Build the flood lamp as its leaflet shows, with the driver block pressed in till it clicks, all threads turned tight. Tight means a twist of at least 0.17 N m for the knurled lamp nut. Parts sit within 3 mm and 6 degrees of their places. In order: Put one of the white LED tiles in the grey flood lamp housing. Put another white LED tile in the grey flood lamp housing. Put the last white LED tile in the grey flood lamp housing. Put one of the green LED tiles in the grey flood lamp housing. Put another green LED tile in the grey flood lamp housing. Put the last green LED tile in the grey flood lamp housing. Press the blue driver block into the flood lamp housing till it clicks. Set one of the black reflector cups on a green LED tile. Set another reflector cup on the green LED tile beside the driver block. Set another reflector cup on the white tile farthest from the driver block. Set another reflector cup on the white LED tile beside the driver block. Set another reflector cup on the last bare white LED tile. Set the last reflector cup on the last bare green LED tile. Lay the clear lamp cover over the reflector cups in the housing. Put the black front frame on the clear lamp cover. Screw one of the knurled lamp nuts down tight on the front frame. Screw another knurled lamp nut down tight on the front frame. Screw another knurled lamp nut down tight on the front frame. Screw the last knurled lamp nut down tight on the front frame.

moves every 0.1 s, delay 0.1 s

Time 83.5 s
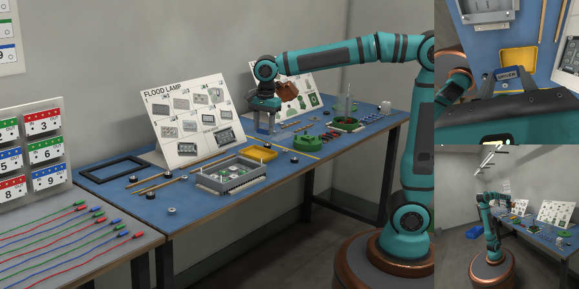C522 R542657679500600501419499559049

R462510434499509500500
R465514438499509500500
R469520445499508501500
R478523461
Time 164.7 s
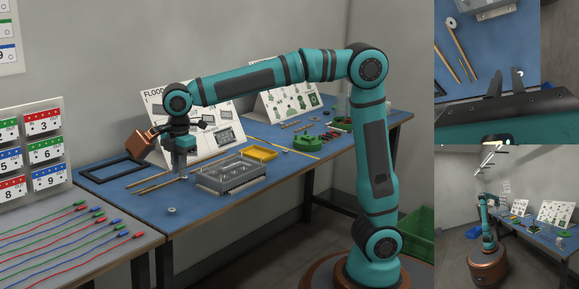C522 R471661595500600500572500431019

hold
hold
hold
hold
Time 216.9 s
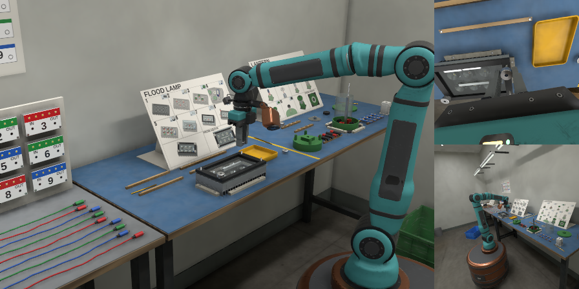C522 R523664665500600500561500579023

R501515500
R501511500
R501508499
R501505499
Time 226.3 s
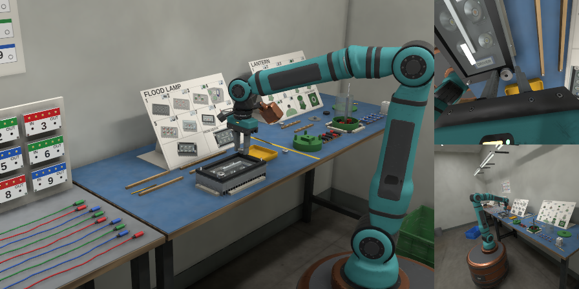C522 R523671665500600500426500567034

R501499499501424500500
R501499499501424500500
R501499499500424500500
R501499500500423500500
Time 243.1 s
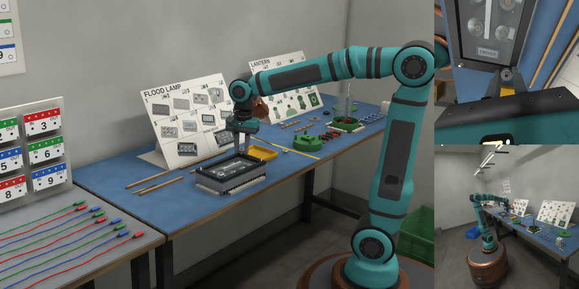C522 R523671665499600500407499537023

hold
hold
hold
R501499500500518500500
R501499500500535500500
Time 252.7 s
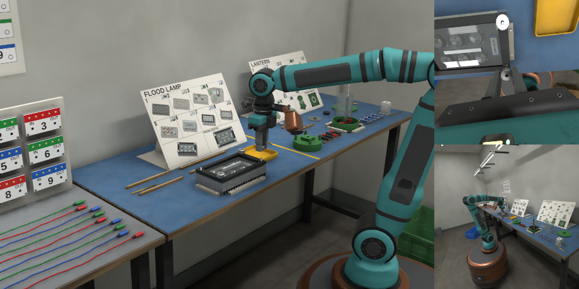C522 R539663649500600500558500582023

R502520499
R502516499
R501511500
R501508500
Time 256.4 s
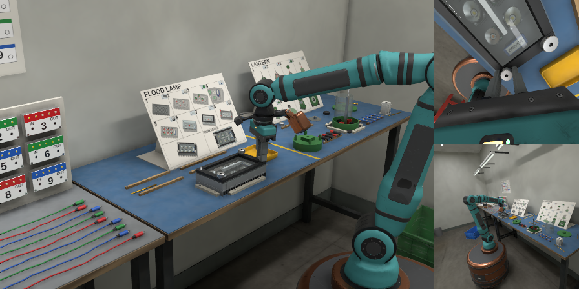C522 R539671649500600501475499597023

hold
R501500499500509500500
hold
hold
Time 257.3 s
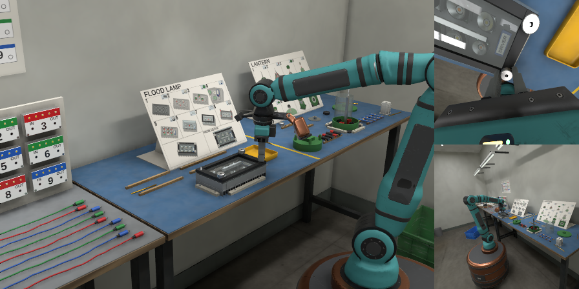C522 R539671649500600500512500599028

R500498500500426500500
R500498499500424500500
R501498499500423500500
R501499499500423500500
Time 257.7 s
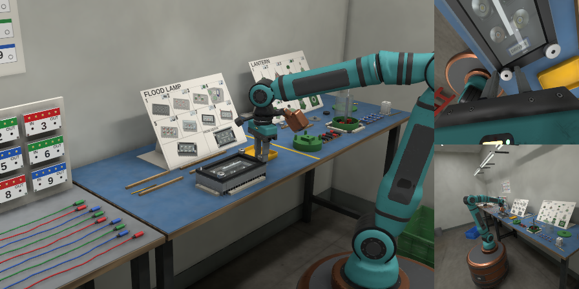C522 R539671649500600500443500582033

R501499500500423500500
R501499500500423500500
R501499500500424501500
R501499499500424501500
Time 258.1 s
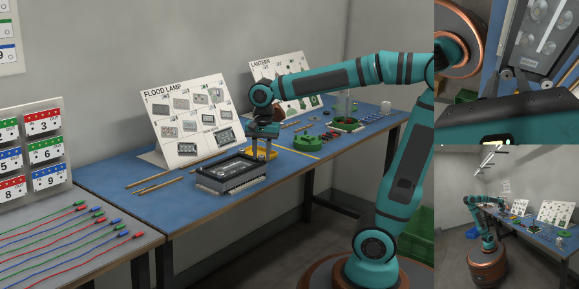C522 R539671649501600500401501515033

R501499499500424501500
R501499499500423501500
R501499500500423500500
R501499500500423500500
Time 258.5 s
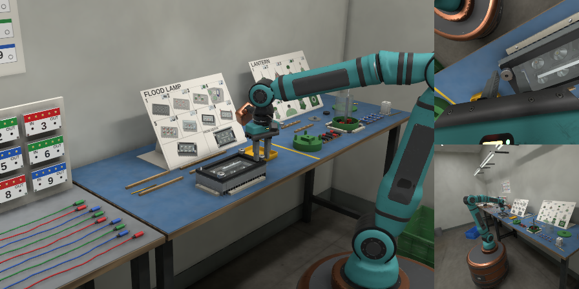C522 R539671649500600500421500438033

R501499500500423500500
R500499500499424501500
R501499500499424500500
R501499500499424500500
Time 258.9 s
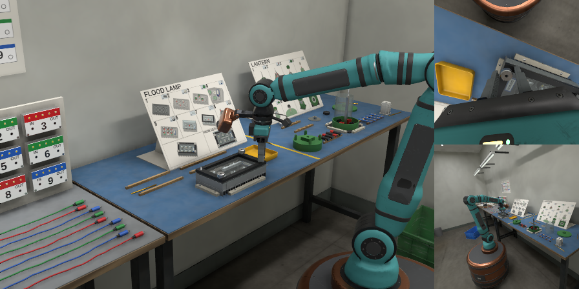C522 R539671649501600501492501400033

R501499499500423500500
R500499499500423500500
R500499499499423500500
R500499500499423500500
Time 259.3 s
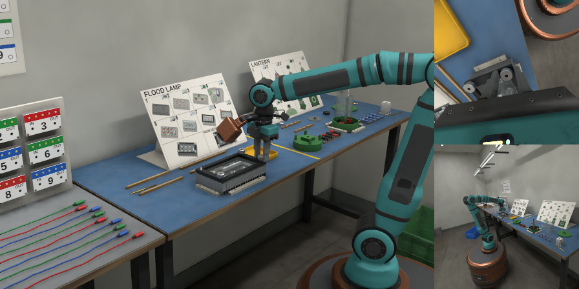C522 R539671649500600501567500426033

R501499500499423500500
R501499500500424500500
R501499500500424500500
R501499500500424499500
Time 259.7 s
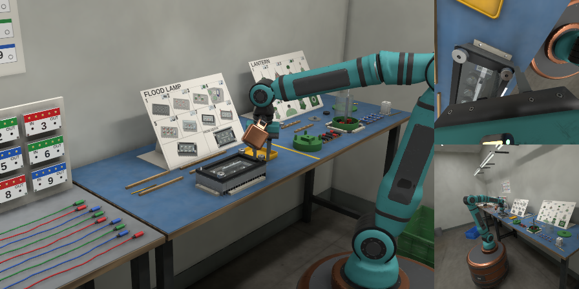C522 R539671649500600500600500498033

R501499500500423499500
R501499499500433499500
R501499499500455500500
R500499499500477500500
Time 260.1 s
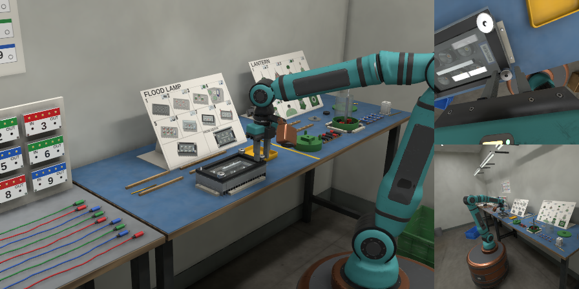C522 R539671649500600500571500571033

hold
hold
hold
hold
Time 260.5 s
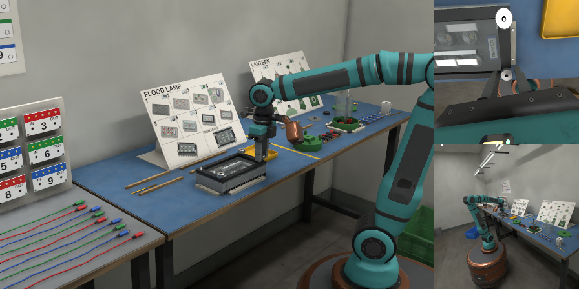C522 R539671649500600500555500584033

R501499500500523500466
R501499500500545500500
R501499500500565500500
R501499500500573500500
R501499500500576500500
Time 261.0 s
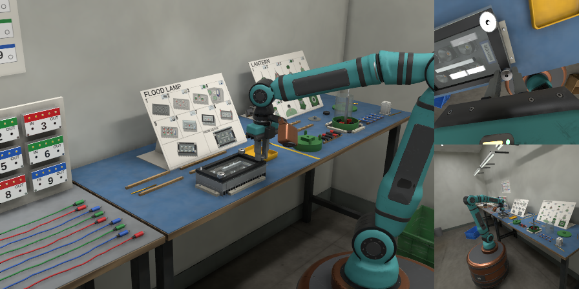C522 R539671649500600500580500560023

R501499499500577500500
R501499499500577500500
R501499499501577500500
R501499499501577500500
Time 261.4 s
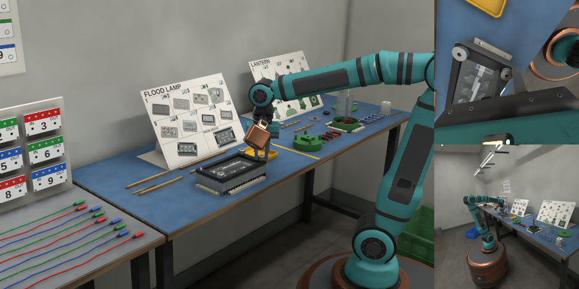C522 R539671649500600500599500483023

R501499500501577500500
R501499500500577500500
R501499500500576501500
R501499500501576500500
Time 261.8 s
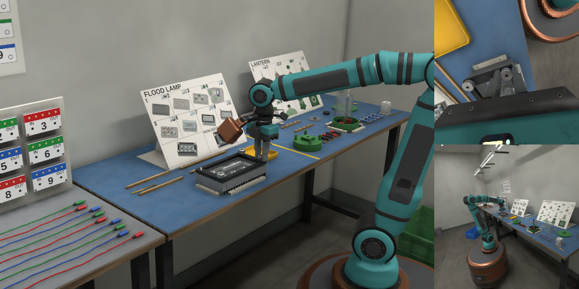C522 R539671649500600500555500416023

R501499500501576500500
R501499500501577500500
R501499500501577500500
R501499500501577500500
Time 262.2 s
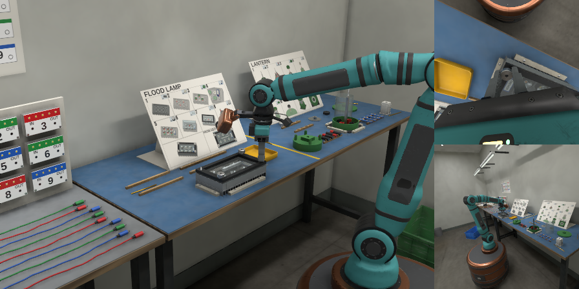C522 R539671649500600500487500401023

R501499500501577500500
R501499500501577500500
R501499500501577499500
R501499500500576499500
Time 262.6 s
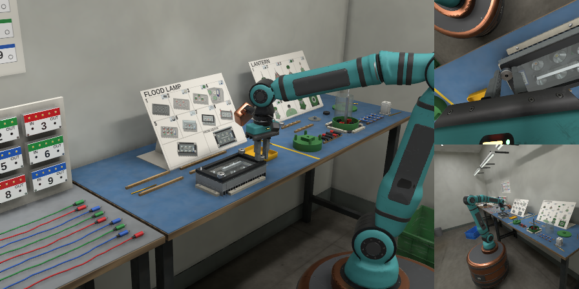C522 R539671649500600500413499450023

R501499500500576499500
R501499500500576499500
R501499500500577499500
R501499500500577499500
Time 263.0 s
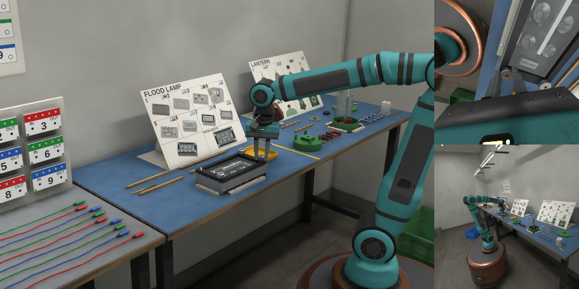C522 R539671649500600500404500529023

R501499500500577499500
R501499500500577499500
R501499500500577500500
R501499500500566500500
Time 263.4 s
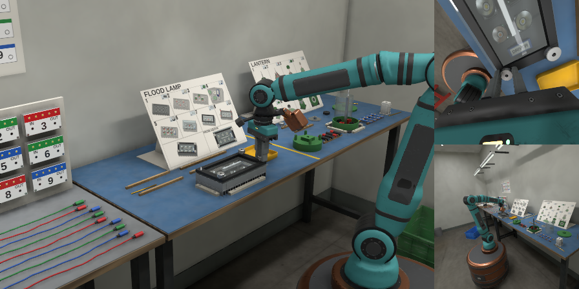C522 R539671649500600500456500590023

R501499500500545500500
hold
hold
hold
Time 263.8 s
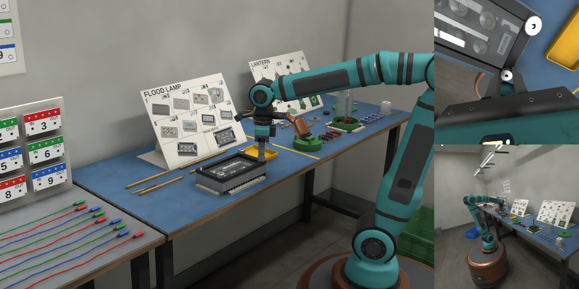C522 R539671649500600500510500599023

hold
hold
R501499500500477500510
R501499500500455500500
R501499500500435500500
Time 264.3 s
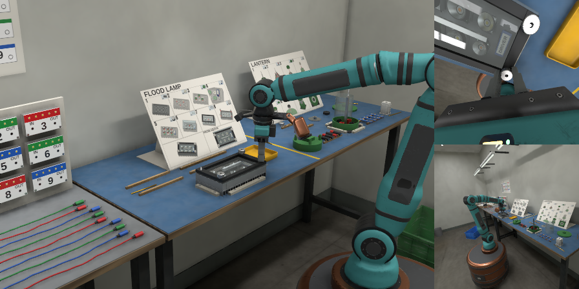C522 R539671649500600500512500599023

R501499499500427500500
R501499499500424500500
R501499499500423500500
R501499499500423500500
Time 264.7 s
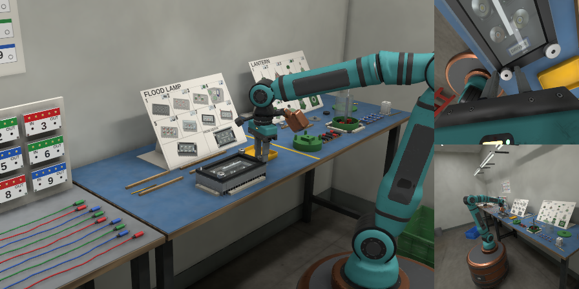C522 R539671649500600500444500583033

R501499500500423500500
R501499500500423500500
R501499500500423501500
R501499499500424501500
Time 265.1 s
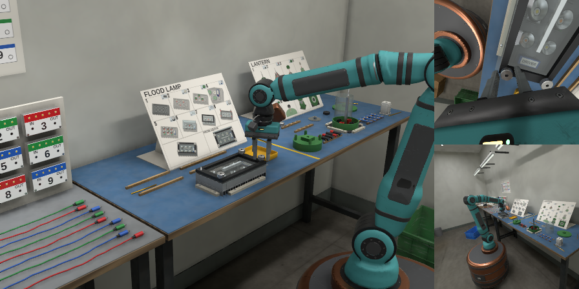C522 R539671649501600500401501515033

R501499499500424501500
R501499499500424501500
R500499500500423501500
R500499500500423501500
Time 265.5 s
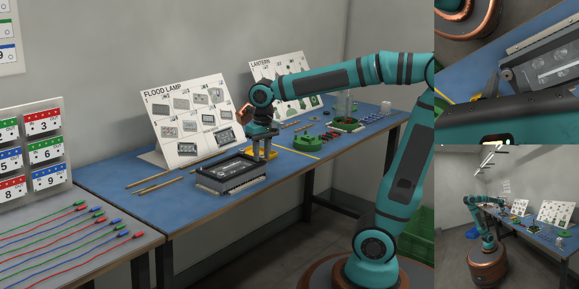C522 R539671649501600500421500438033

R501499500500423500500
R501499500500423500500
R501499500500424500500
R501499500499424500500
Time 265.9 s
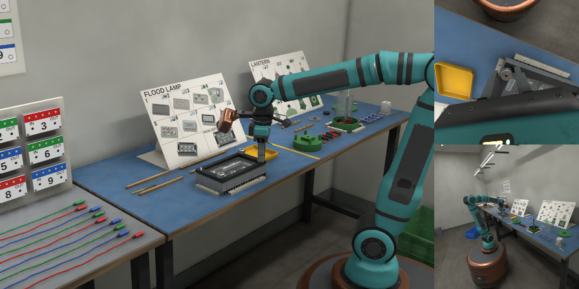C522 R539671649501600500492500400033

R501499499499424500500
R501499499499423500500
R500499499499423500500
R500499500500423500500
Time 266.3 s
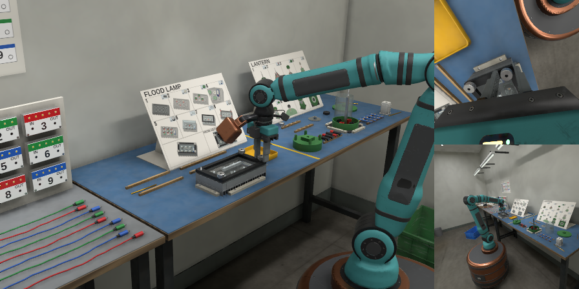C522 R539671649500600500567500426033

R500499500500423500500
R501499500500424500500
R501499500500424500500
R501499500500424499500
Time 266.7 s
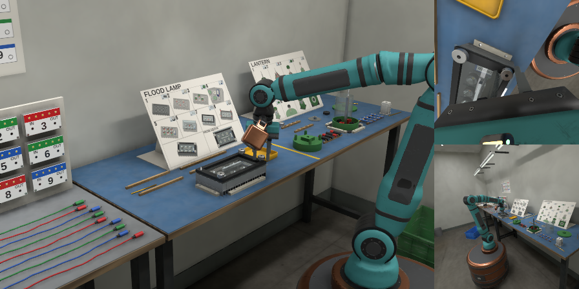C522 R539671649500600501600500498033

R501499499500423499500
R501499499500433499500
R501499499500455499500
hold
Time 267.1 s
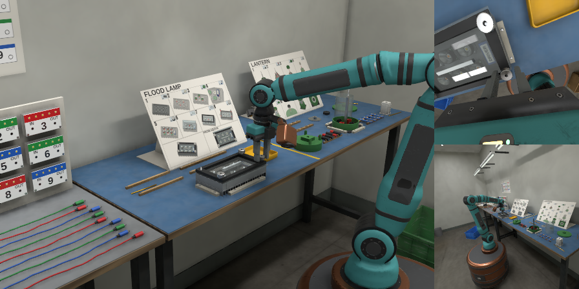C522 R539671649500600500571500571033

R500499500500492500500
hold
hold
hold
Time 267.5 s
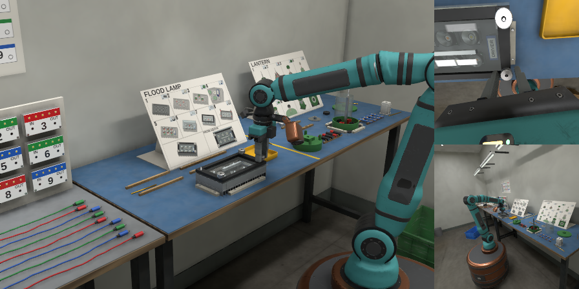C522 R539671649500600500555500584033

hold
R501499499500523500466
R501499499500545500500
R501499499500565500500
R501499499500573500500
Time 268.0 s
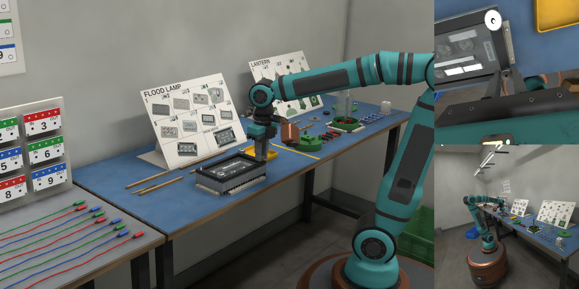C522 R539671649500600500574500567023

R501499499500576500500
R501499499500577500500
R501499499500577500500
R501499499500577500500
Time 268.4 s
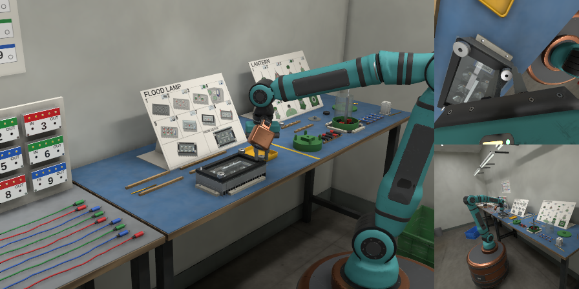C522 R539671649500600500600500493023

R501499499500577500500
R501499499500577500500
R501499500501577500500
R501499500501576500500
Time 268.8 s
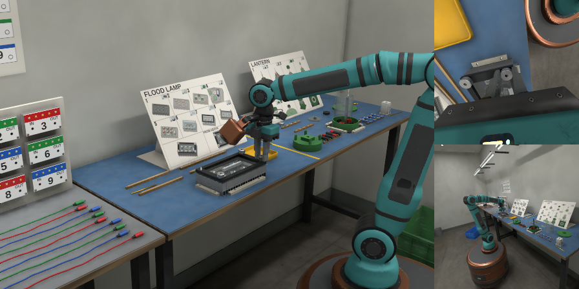C522 R539671649500600500563500423023

R501499500501576500500
R501499500501576500500
R501499500501577500500
R501499500501577500500
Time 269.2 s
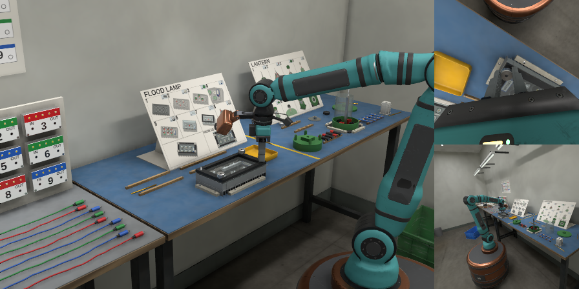C522 R539671649500600500487500401023

R501499500501577500500
R501499500501577500500
R501499500501577500500
R501499500501577500500
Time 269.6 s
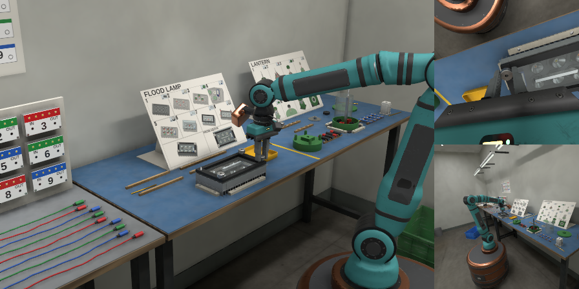C522 R539671649500600500419500442023

R501499500500576500500
R501499500500576499500
R501499500500576499500
R501499500500577499500
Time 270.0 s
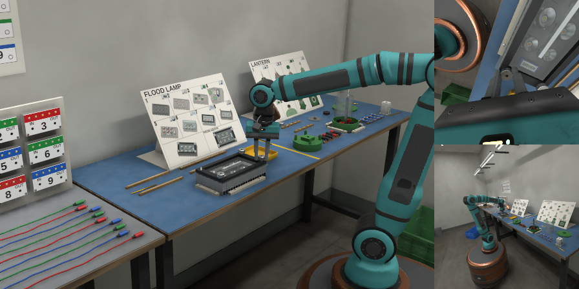C522 R539671649500600500402500519023

R501499500500577500500
R501499500500577500500
R501499500500577500500
R501499500500577500500
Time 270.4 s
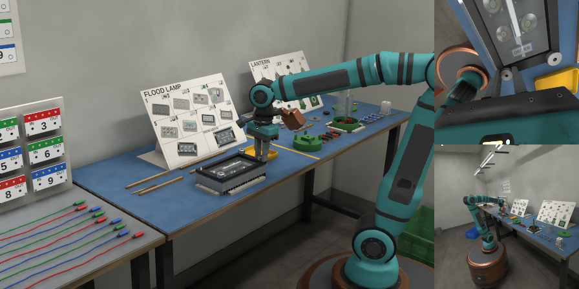C522 R539671649500600500439500579023

R501499500500566500500
R501499500500545500500
hold
hold
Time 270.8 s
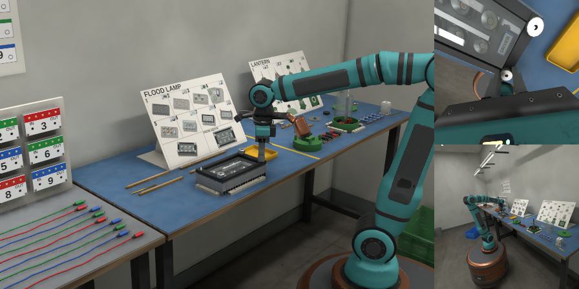C522 R539671649500600500510500599023

hold
hold
hold
R501499500500478500510
R501499500500455500500
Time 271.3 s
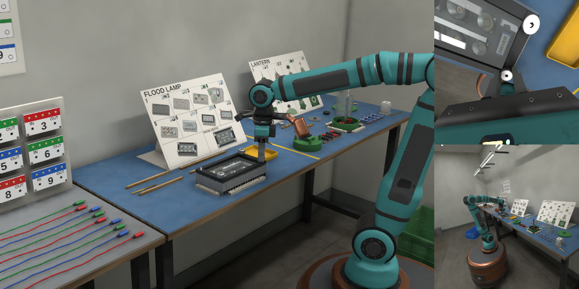C522 R539671649500600500514500599023

R501499500500435500500
R501499499500427500500
R501499499500425500500
R501499499500424500500
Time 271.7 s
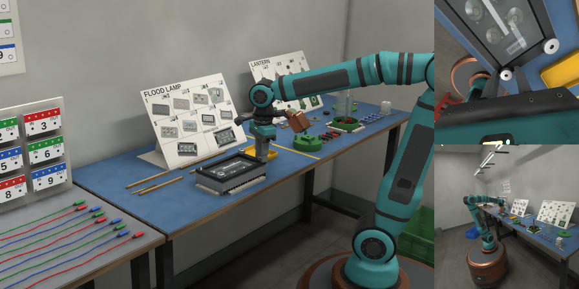C522 R539671649500600500453500588033

R501499499500424500500
R501499500500424500500
R501499500501424500500
R501499500500424501500
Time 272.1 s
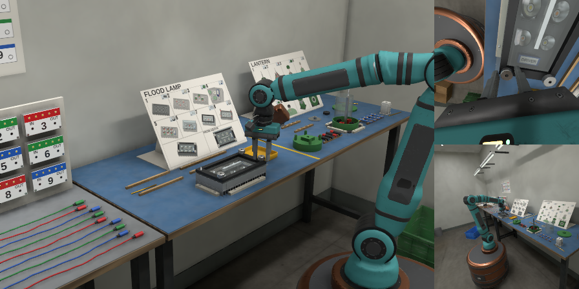C522 R539671649501600499404501526033

R501499499500424501500
R501499499500424501500
R501499499500424501500
R500499500500424501500
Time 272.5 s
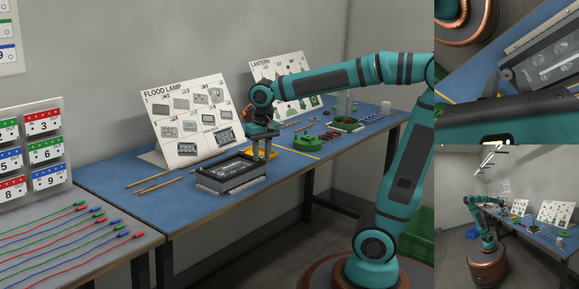C522 R539671649500600500415500448033

R500499500500424500500
R500499500500427500500
R501499500500446500500
hold
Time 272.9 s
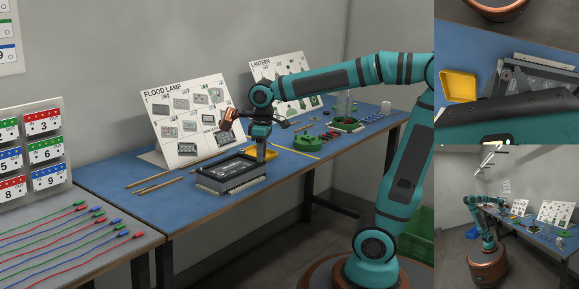C522 R539671649501600500478500403033

hold
hold
hold
hold
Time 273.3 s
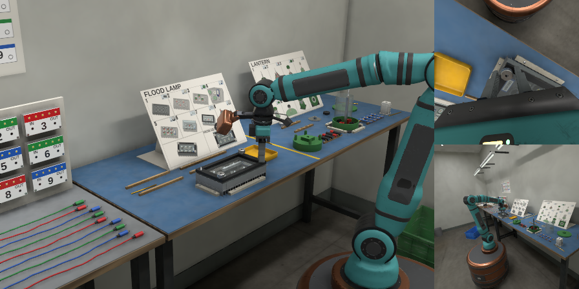C522 R539671649500600500496500400033

R501499499500521500466
R501499499500542500500
R501499499500561500500
R501499500500568500500
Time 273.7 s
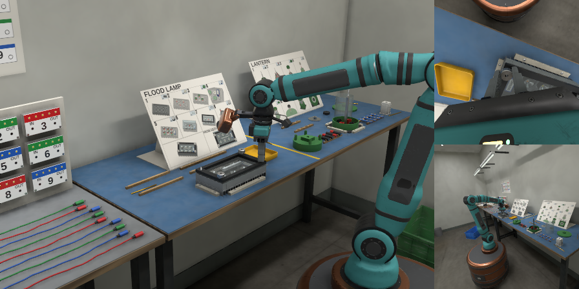C522 R539671649500600500473500404023

R501499500500570500500
R501499500500571500500
R501499500501571500500
R501499500501572500500
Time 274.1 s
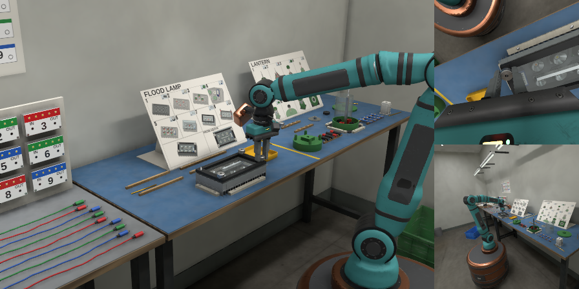C522 R539671649500600500415500448023

R501499500501571500500
R501499500500568500500
R501499500500550500500
R501499500500530500500
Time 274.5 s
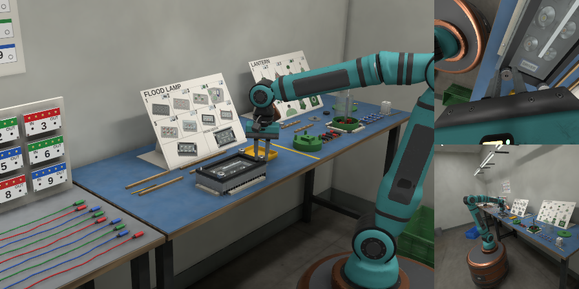C522 R539671649500600500402500519023

hold
hold
hold
hold
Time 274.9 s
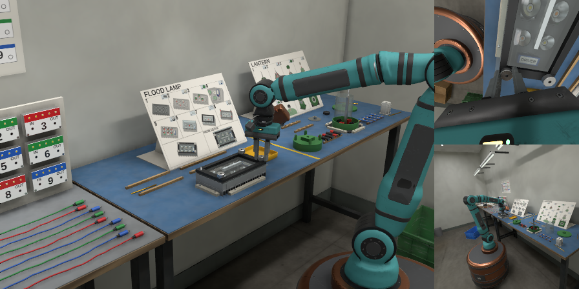C522 R539671649500600500407500536023

R501499500500517500500
R501499500500534500500
R501499500500549500500
R501499499500553500500
R501499499500541499500
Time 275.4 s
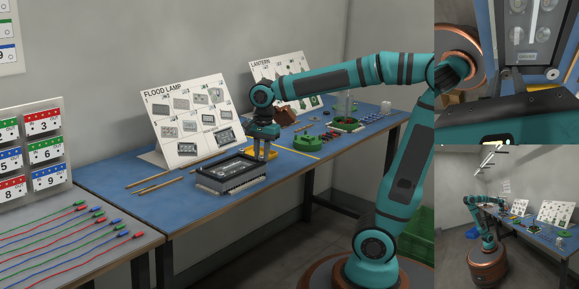C522 R539671649500600500419500558023

hold
hold
hold
hold
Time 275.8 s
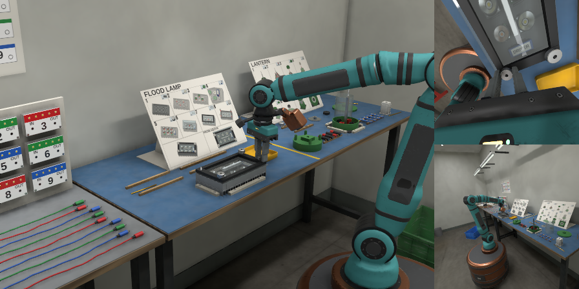C522 R539671649500600500444500583024

hold
R501499499500500500511
hold
hold
